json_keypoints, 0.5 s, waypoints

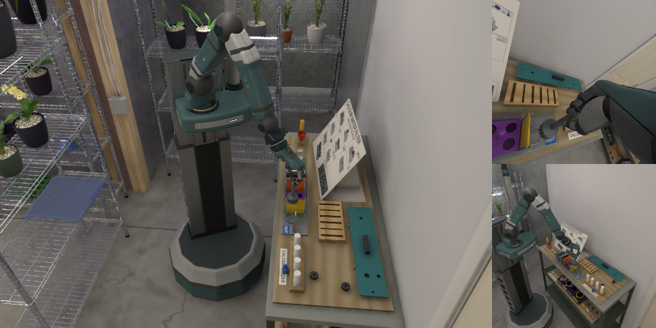R 500 241 234, 2 2 -100, 89 45 3, 6, tips 15 36 124, 22 58 125, 4 56 126. Base. Camera 1534 -233 1236, -75 21 -63, 29 96 -3
{"arm": {"points": [496.9, 238.9, 354.2, 488.1, 235.3, 233.9, 510.9, 246.7, 234.6], "thumb": [15.2, 36.3, 124.1], "index": [21.5, 58.1, 125.2], "middle": [4.4, 55.6, 125.6]}, "base": [0.0, 0.0, 0.000]}

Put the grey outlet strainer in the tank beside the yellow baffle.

{"arm": {"points": [493.7, 238.0, 314.2, 489.4, 236.8, 193.8, 507.3, 245.7, 194.8], "thumb": [15.2, 45.6, 121.4], "index": [20.9, 51.8, 123.2], "middle": [4.0, 51.8, 124.3]}}
